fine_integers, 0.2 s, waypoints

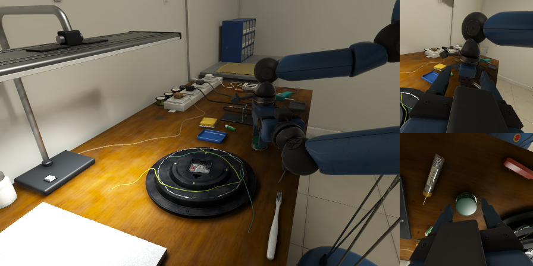R 441 -139 34, 0 0 -100, -44 90 0, 68. L 408 -56 161, 44 -90 0, -90 -44 0, 70. Camera 319 600 428, 37 -81 -46, -91 -41 -2
44081,-13916,3439,7129,-30570,41,6800,40755,-5555,16111,15376,-9605,15387,7000

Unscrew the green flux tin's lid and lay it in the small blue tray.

44001,-13956,2912,6990,-30589,43,6800,40768,-5556,16084,15374,-9605,15387,7000
